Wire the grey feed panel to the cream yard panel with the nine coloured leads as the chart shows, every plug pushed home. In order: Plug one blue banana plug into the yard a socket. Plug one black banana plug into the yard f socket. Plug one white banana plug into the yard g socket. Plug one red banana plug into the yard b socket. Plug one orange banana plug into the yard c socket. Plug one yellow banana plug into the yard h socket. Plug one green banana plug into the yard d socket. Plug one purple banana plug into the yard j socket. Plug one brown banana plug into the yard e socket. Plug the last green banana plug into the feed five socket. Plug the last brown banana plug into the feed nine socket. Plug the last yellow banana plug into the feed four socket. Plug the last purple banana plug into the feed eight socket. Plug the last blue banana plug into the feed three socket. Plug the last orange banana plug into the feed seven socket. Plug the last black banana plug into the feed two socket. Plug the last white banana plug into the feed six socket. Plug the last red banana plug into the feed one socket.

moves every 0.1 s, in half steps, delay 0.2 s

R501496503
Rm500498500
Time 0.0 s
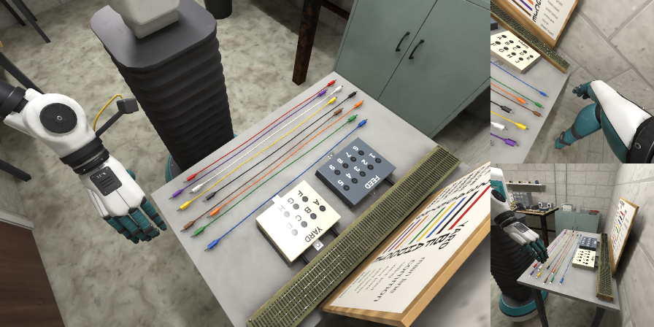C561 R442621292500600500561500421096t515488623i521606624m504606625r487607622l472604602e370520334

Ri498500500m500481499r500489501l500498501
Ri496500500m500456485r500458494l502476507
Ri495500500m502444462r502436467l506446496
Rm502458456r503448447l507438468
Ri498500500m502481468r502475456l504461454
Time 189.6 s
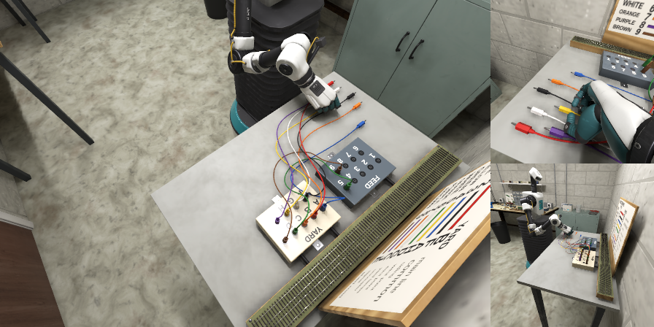C561 R564672400537588528561500421005t518532606i518562608m506544574r490540566l478539560e490672460

R501512503
R501508503
R501508503t499500501
hold
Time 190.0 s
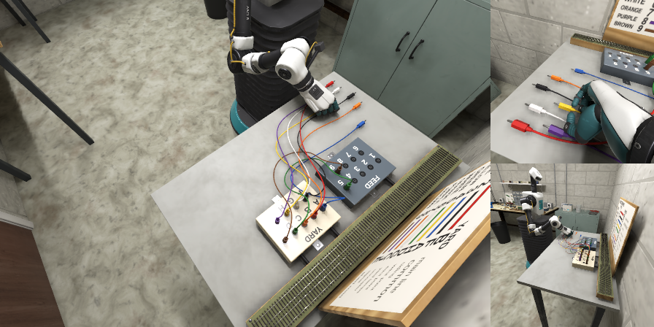C561 R564674400537589528561499421005t518532605i518562607m506544574r490540566l478539560e489672461

Rt500501500i500499500
Rt500504499i500497499m500500497r500500497l500500498
Rt500507498i501493498
Rt500511496i501490496m500500497r500500497l501500497
R500502504t500510496i501491496m500500497r500500497
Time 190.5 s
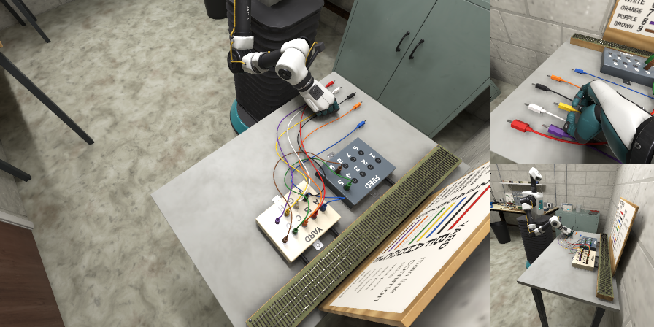C561 R564674400537589528561499421001t519535604i519560606m506544572r490540564l478540558e489672461

R500494504i501492497m500500497r500500497l501501498
R501482503t500507497m500500497r500500497l501500498
R501470503501498498500t500507497i501493497m500500497r500500497l500500498
R501458503t500505499i501495499m500500497l500500498
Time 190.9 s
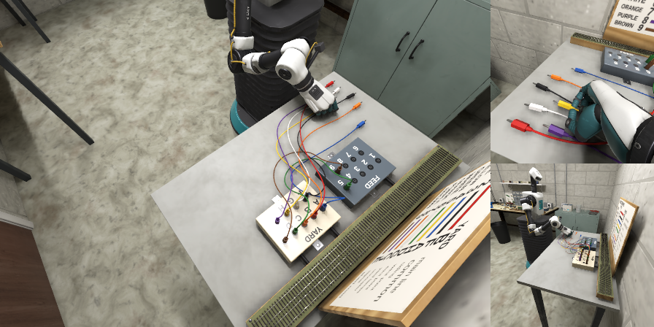C561 R564674400537589528561500420000t518540604i519555605m506544568r490540561l479540556e490672461

R500450504t500502500i500497500m500500497r500501497l500500498
R501454503m500500497l500501498
Rt501504499i501496499l500501498
Rm500501498r499501499
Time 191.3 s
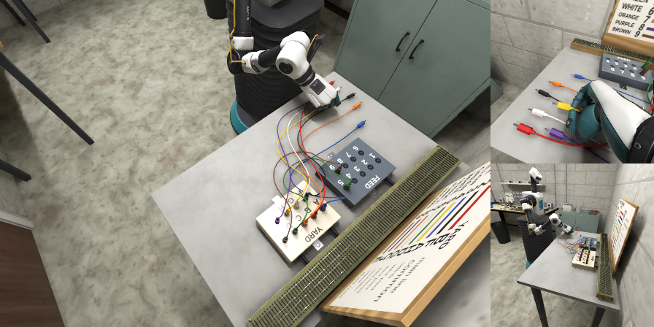C561 R564666400538588529561500421000t518539605i519556607m506544565r491541558l479540553e490670457

hold
hold
R501478492490500509500t500505498i500495498r500501499l500501499
R504462476480498517500
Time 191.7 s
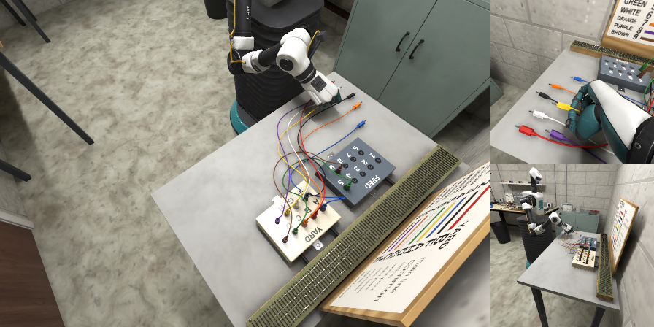C561 R564665400537588529561500421000t518539606i519556608m506545563r490541557l478541552e490669456

R509448447464496528500i501494497r500502499
R511450422457494536500t501507496i501493496
R513454408452492541500t501508495i501492495
R511460401450492542500t501510495i502491495
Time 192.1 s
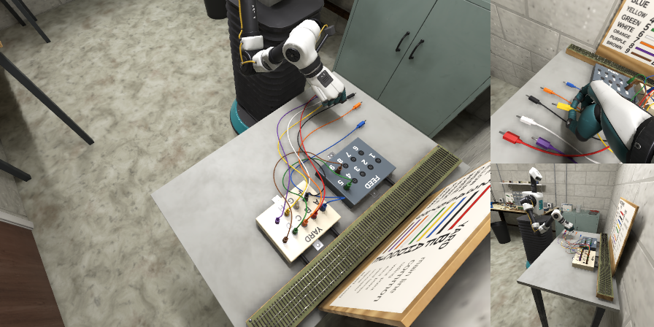C561 R565658389522597511564494423000t517539606i519555608m506545563r490543556l478542551e507666452

R510468398447492543500t501511494i502490494
R509472395447494543500t502511494i503489494
R511476396447494543500t502511494
R512478394447494543500
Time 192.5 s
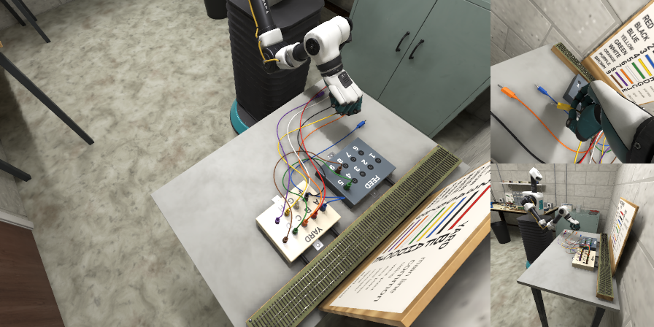C561 R566652368495598479570488429000t517540605i519555607m506545563r490543556l478542551e525658448

R509482395447492543500
R508486393447492543500
R508490393445492542500
R508494395446492540500
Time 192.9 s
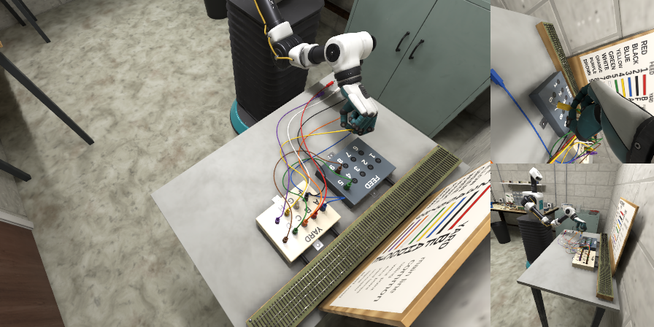C561 R567648346471580448577487437000t517540605i519555608m506545563r490543556l478542551e533651446

R505498406452492536500
R502502418458494532500
R499508441468496524500
R497514460479496515500
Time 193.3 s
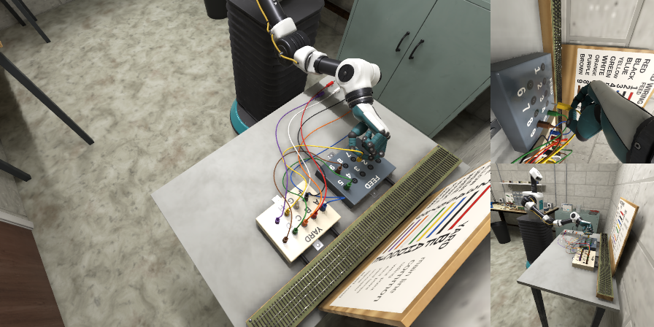C561 R568647325457551426582489444000t518540605i519555608m506545563r490543556l478542551e535645442

R496514479488496508500
R499514493t501509495i502490495
R499510502t501506497i501494497
R498508504t501505498i501495497
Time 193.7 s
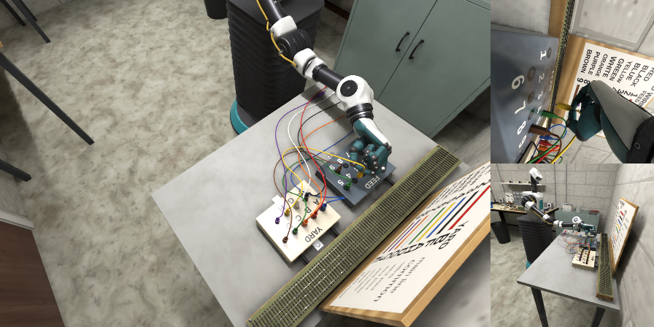C561 R567649319455541421584490447000t517540605i519555608m506545563r490543556l478542551e534643440

R498502504
hold
hold
hold
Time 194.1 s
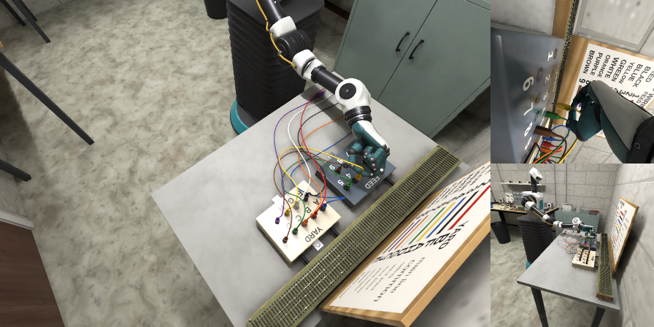C561 R567651319455541420584490447000t517540606i519555608m506545563r490543556l478542551e533643440

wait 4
R498496506
R498498506
R498500506
R500500504
R500502504
R500504504
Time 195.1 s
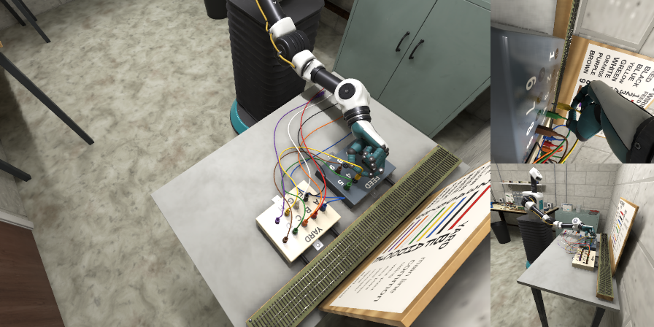C561 R567652320455541420584490447000t517540606i519555608m506545563r490543556l478542551e533644440

R499506502503500499500
R499506502504500500500
hold
hold
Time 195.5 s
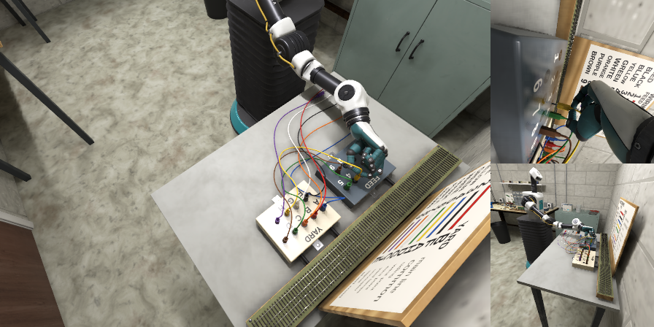C561 R567653320455542421584490447000t517540606i519556608m506545563r490543556l478542551e533644440

hold
R499506502t501507496i501492496
R499514502t502508496i502491495
R499520502t502509495i502490494
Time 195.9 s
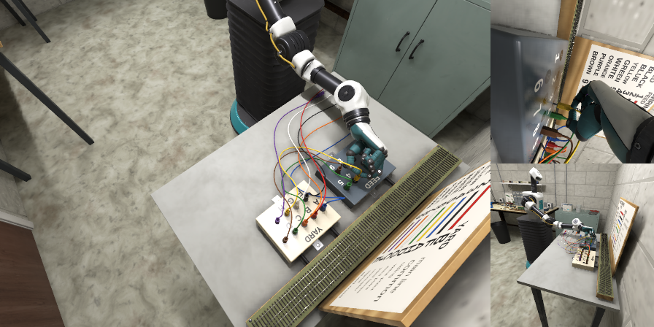C561 R567654320455542421584491447000t517540606i519556608m506545563r490543556l478542551e533644440

R498524504t502510495i502489494
R498526504t502511494i502488493
R498528504502500501500t503511494
R497532503
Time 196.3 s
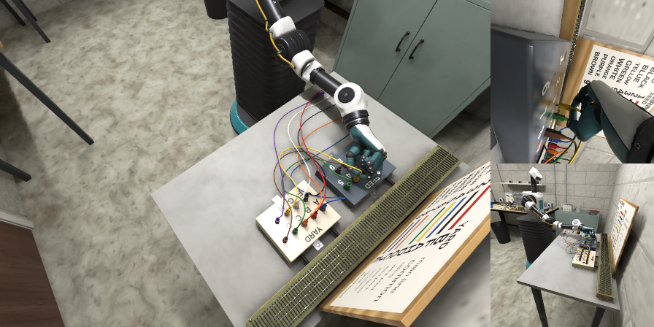C561 R567655320455542421584490447000t516541605i519556608m506545563r490543556l478542551e533644440

R496536505
hold
hold
R495534507
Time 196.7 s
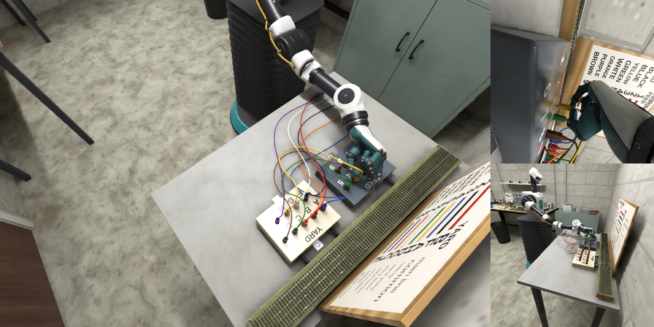C561 R567656319456542420584488447000t516541604i521556608m506545563r490543556l478542551e533643439

R492534508
R491534507
hold
R491532507
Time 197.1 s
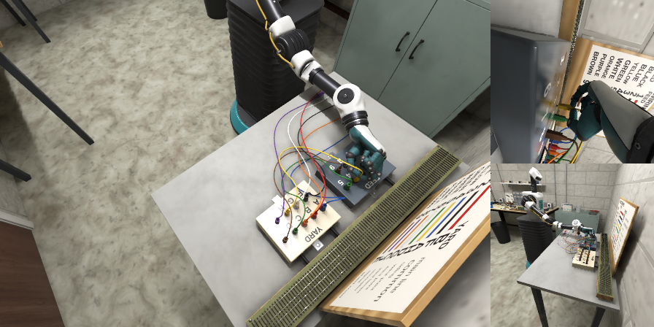C561 R567656319456542420584488448000t516542604i521556608m506545563r490543556l478542551e533644439

hold
hold
R493532506
hold
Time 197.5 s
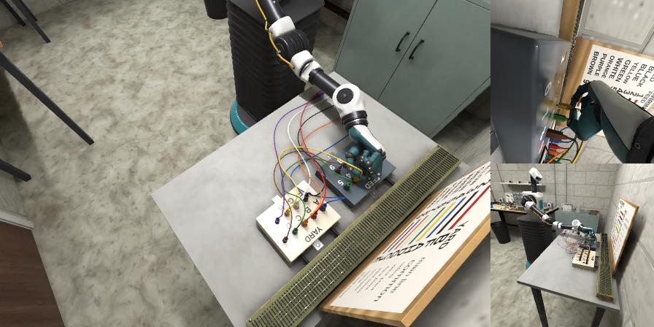C561 R567656319456542421584488447000t517542604i521556608m506545563r490543556l478542551e532644440

R495524507
R498514506
R500502504
R500496504
R502490505
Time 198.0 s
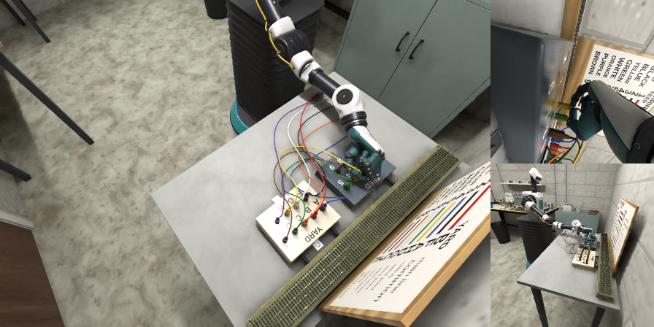C561 R567656319456543421584489447000t517542604i521556608m506545563r490543556l478542551e533644440

hold
hold
R500492504
hold
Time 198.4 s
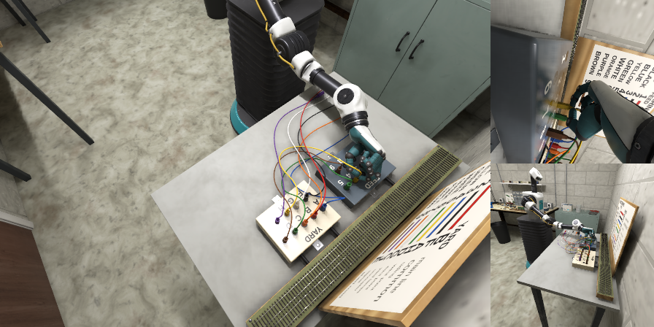C561 R567656319455543422584490447000t518542605i522556609m506545563r490543556l478542551e533644440

R500492504
R500494504t501508495i499488492m500500501r500500501l500500501
R500496504t500502498i498493495m500499505r500499502
R502496505t500494502i497502499m500498508r500498505l501499504
R501494507t499491503i497505499m500500506r500497508l501498505
R502486512501500498500t500491502i499506499m500500506r500498507
R503478523504500495500t500495500i499505500m500500502
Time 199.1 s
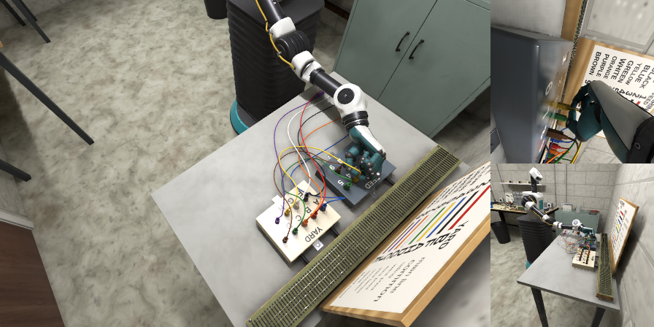C561 R567656320455542421584490447000t518537606i519558608m506543570r490541561l479541554e533644440

R504472543513502490500i500502500m500500502r500500502l500500502
R499470569526504480500t500501499m500500502r500500502
R495474589536506472500t500501500i500499500l500500502
R491480603543506466500
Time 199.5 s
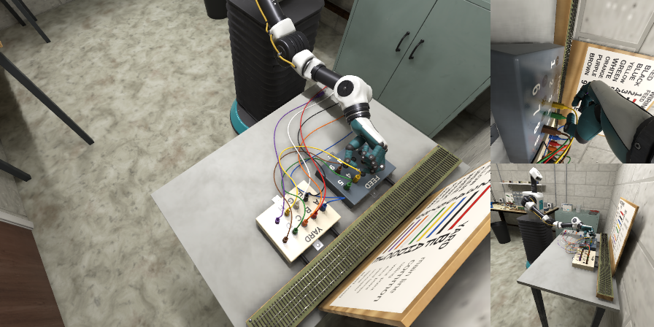C561 R567652327458552426583489445006t518532606i518562608m506543573r490540565l478540558e533648443

R488490610548506464500
R485498613549506462500l500499501
R481504611549508462500
R479508611550508463500
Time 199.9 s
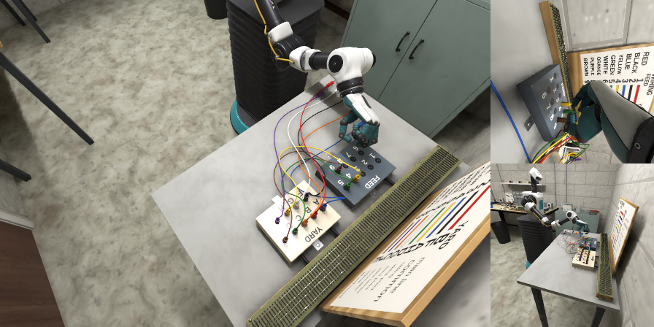C561 R566651348472579446578486439005t518533606i518561608m506543574r490540566l478540559e531655448

R479512611550508463500l501500500
R478514608550508463500
R478518608550508463500
R478520608549506462500
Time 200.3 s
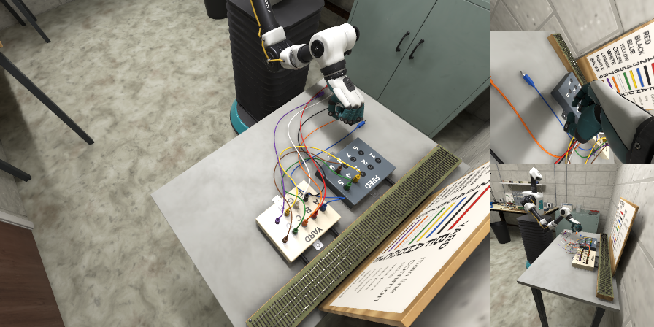C561 R563654370493597476572488431004t518533606i518561608m506543574r490540566l479539559e522661451

R478526608549506462500
R477530605549508462500
R478532599548508464500
R480536589544506467500
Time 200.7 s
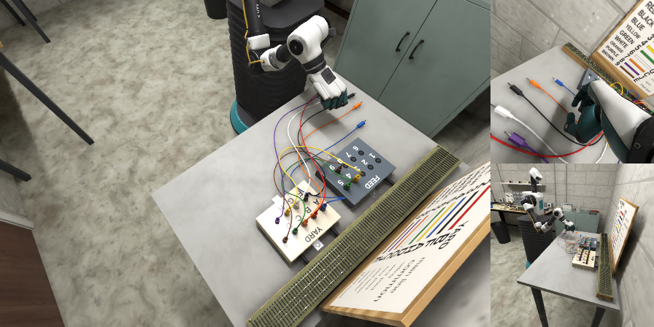C561 R559659392517598506566493425004t518533606i518561608m506543574r490540566l479539559e501668454

R484536574538504472500
R491536553525504482500
R496530531513502490500
R501516513
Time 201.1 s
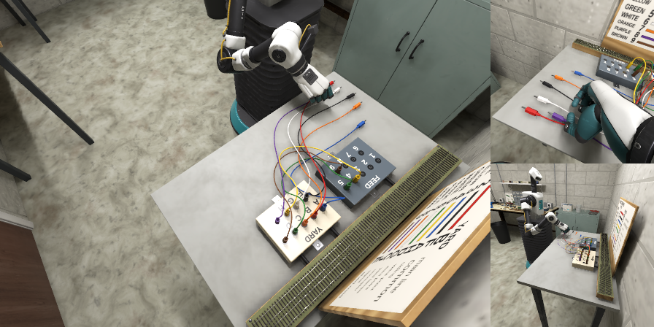C561 R557666407535590528563500423004t518533606i518561608m506543574r490540566l479539559e476668459

hold
hold
hold
hold
R501498503
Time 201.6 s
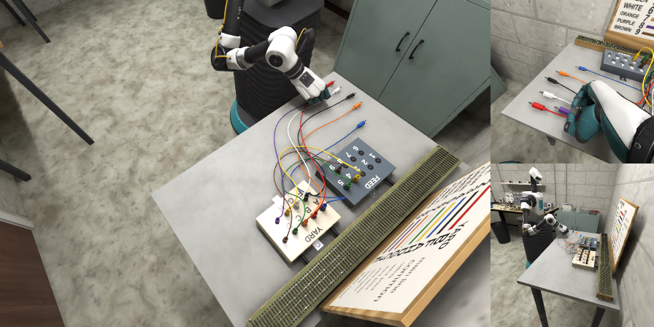C561 R557669409536588530563500422004t518533606i518561608m506543574r490540566l479539559e473668461

R501500503500502500500
R500510504500506500500
R500520504500508500500
R500524504500508500500
R501524503500506500500
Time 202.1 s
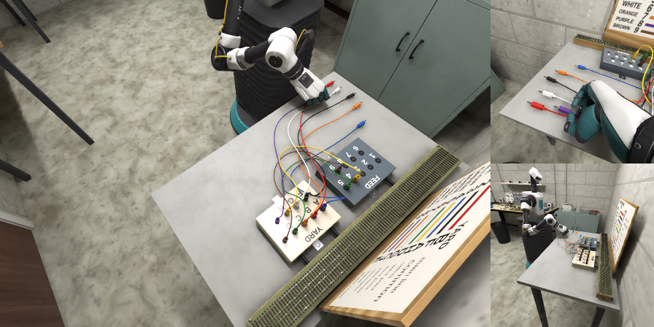C561 R557671409537588529561500421004t518533606i518561608m506543574r490540566l479539559e474670463

R501518503
R501512503
hold
hold
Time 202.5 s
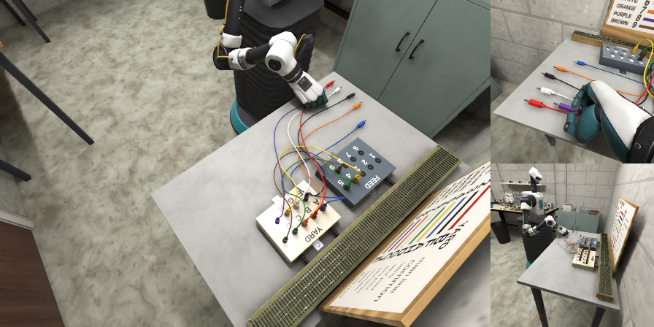C561 R557674409538588527559499419004t518533606i518561607m506543574r490540566l479539559e475671466

Rt499504501i500496501
hold
hold
Ri500496500
Ri500495500
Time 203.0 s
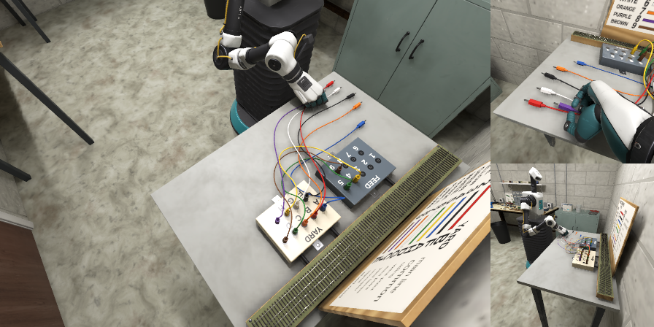C561 R557674409538588527559499419001t519536606i518559608m506543574r490540566l479539559e475671466

Rt499502500i500500501
Rt499501499i500497499r500500499
Rt500507496i502492496m500500497r500500497l500500498
Rt500511494i502488494
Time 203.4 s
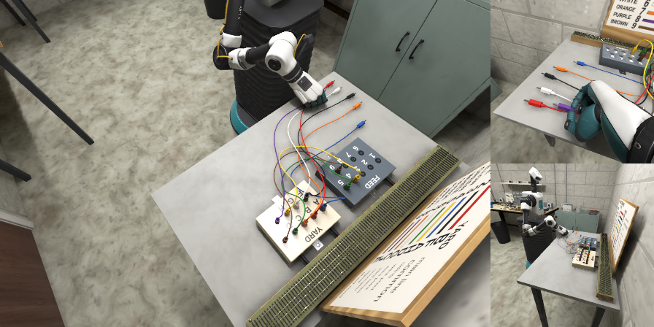C561 R557674409538588527559499419000t519536606i518557608m506543574r490540566l479539559e475671466

Rm500500497r500500497l501500497
Rm500500497r500500497
R502498501m500500497r500500497l501500498
R502490501t500510495i502491496m500500497r500500497l500500498
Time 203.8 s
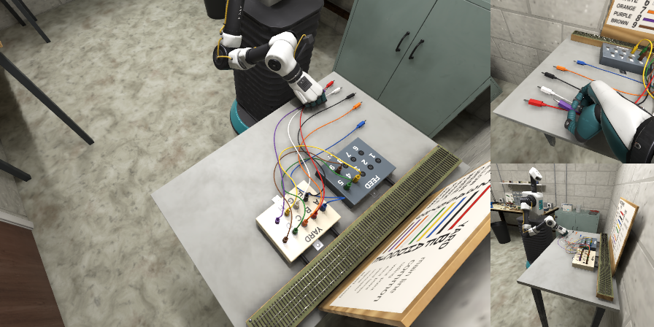C561 R557674409538588527559500419000t519538605i519554606m506543571r490540563l479539557e475672466

R502476501t500511495m500500497r500500497l500500498
R501462503t501509496i502492497m500500497l500500498
R501450503t501505498i501495498m500500497r500501497l500501498
R500452504i500495498m500500497l500501498
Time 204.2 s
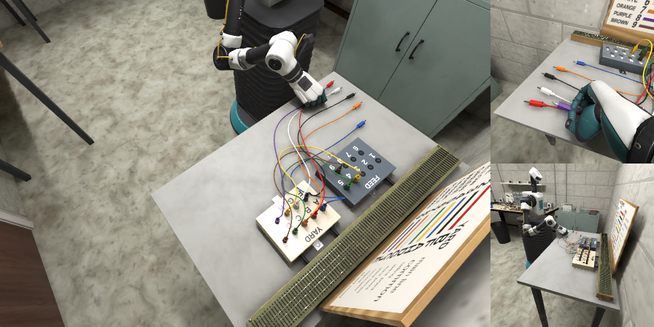C561 R557672409538588528559500419000t518538605i519553607m506543567r490540560l479539554e475670464

R501468503m500501498
Rr499501499l500501499
Rm500501499l500501499
hold
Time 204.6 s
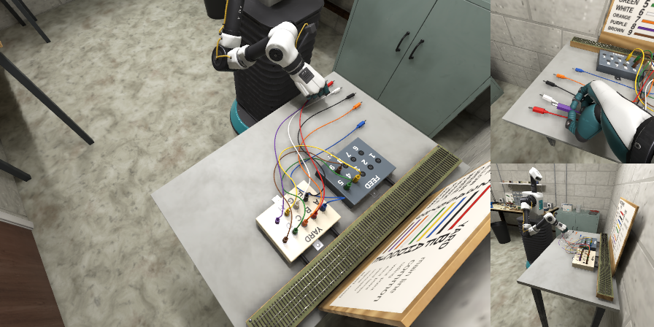C561 R557665409538588528559500419000t518538606i519554608m506544563r491541557l479540552e474668460

Rr500501499l500501499
hold
R501498503
hold
R502498501
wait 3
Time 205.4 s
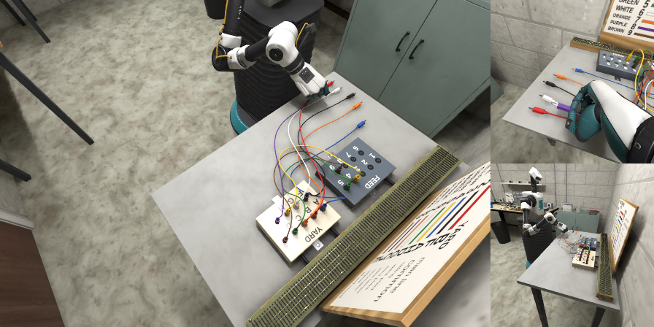C561 R557665409538588528559500419000t518538606i519554608m506545563r490542556l478542551e475668460

R502482494490496504500
R504466484476492511500
R508452460460488518500
R513450438451484525500
R514454421445482527500
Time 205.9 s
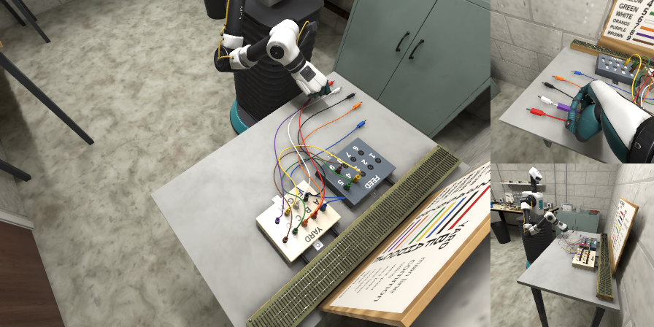C561 R557662406533592520561495421000t518538606i519554608m506545563r490542556l478542551e483670459

R513460417443480528500t501507497i501494497r500501500
R512468414443480528500t501508496i501493496
R512470414440482529500t501510495i501492495
R513474412440482529500t501511494i502490494
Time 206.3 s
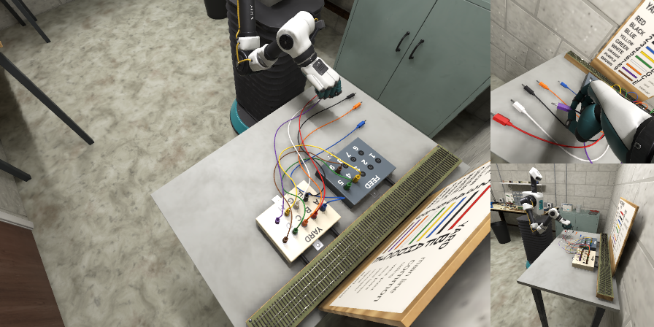C561 R559654389516598488573480434000t518538606i519554608m506545563r490542556l478542551e502668454

R513476412440482529500t502512494
R513480412441482527500t502512493i502489493
R512482410441480527500
R511486411441480527500t502512493
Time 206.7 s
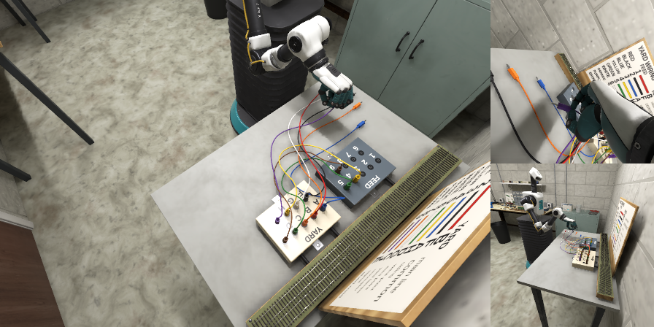C561 R561649370502588453585473454000t517539606i520553607m507545563r490543556l478542551e511666453

R512486410441482527500
R511492411441482527500
R511494411442480525500
R509498421447482523500
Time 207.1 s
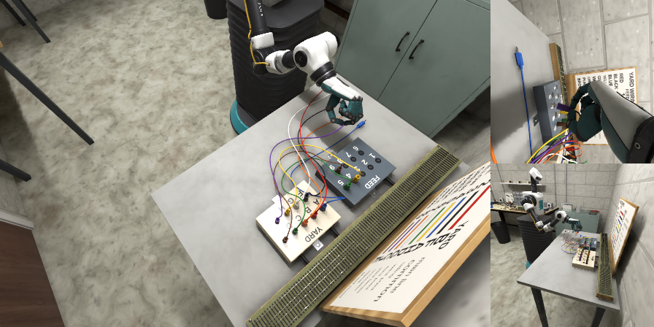C561 R563646351496564423594476475000t517539606i521553607m507545563r490543556l478542551e513664450

R506502433455486520500
R504508450465490516500
R503512462476492510500
R500512480488496503500
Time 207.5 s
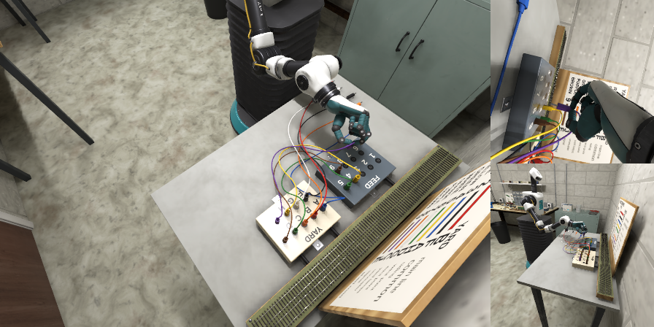C561 R565645335497535406599486492000t517539606i521553607m507545563r490543556l478542551e512661447

R499512493495498502500t501508496i500492496
R499510502t501505497i500495497r500501499
R500506504
R500502504i500494497
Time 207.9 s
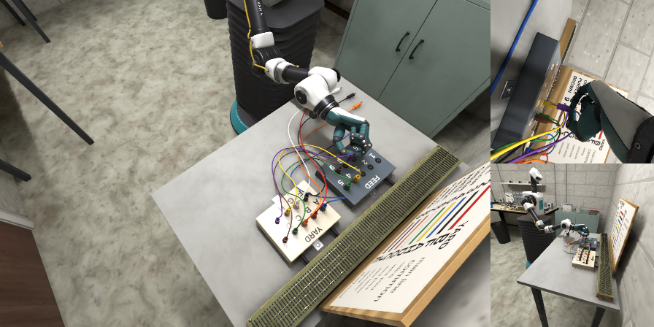C561 R565648331499527404599489496000t517539606i520554608m507545563r490543556l478542551e512661446

R501500503t501506497
hold
hold
hold
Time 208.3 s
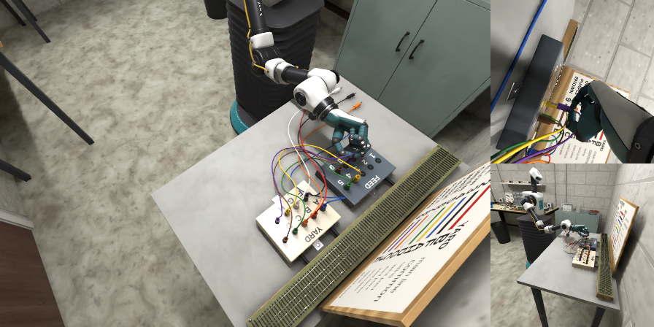C561 R565649331499527404599489496000t517538606i519554608m507545563r490543555l478542551e512661447

hold
hold
R498494504
hold
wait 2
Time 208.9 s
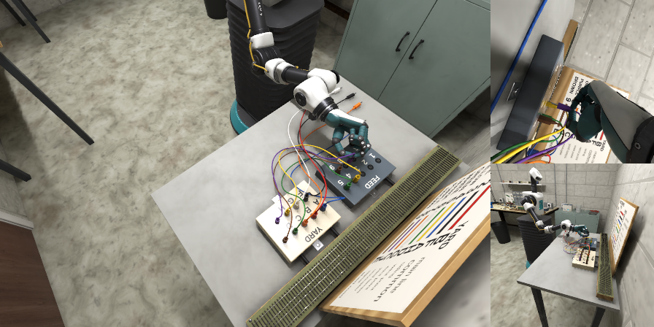C561 R565649331499527404599489496000t517538606i519554608m507545563r490543555l478542551e512661447

R501500503
R499504502
R498508504
R498508504
R501508503
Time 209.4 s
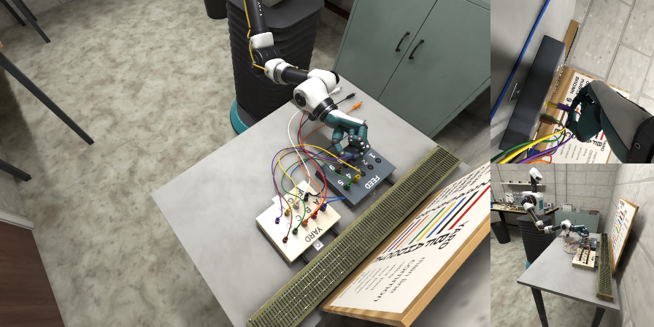C561 R565651331499528404599489496000t517538606i519554608m507545563r490543555l478542551e511662447

R501506503
R500506504
R500506506497500501500
R500504504
